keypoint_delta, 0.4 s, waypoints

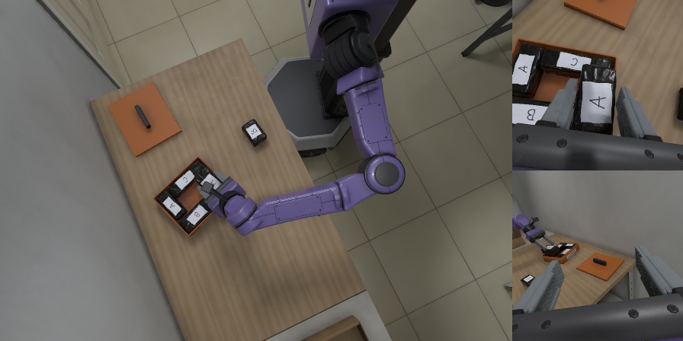R -246 826 763, -34 9 -94, -94 -2 34, 94. L -127 1017 154, -50 71 50, 71 1 71, 52. Base. Camera 1118, 0 98 18, 100 0 0

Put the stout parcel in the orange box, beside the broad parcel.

R500500500 L500506501496499495505499505 B500500500
